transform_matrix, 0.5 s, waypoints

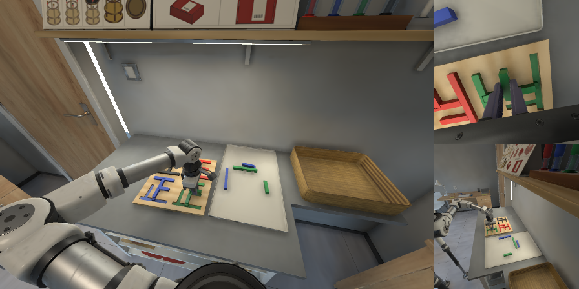R 626 118 54, 1 0 -100, -99 12 -1, 13. Base. Head 3 38. Camera 256 5 598, 79 4 -62, 5 -100 0
matrix: -0.123 -0.992 0.006 0.626 -0.992 0.123 0.003 0.118 -0.004 -0.006 -1.000 0.054; gripper: 0.013
base: 0.000 0.000 0.000
head: 0.052 0.664

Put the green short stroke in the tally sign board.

matrix: -0.114 -0.993 0.007 0.627 -0.993 0.114 0.004 0.120 -0.004 -0.006 -1.000 0.046; gripper: 0.000
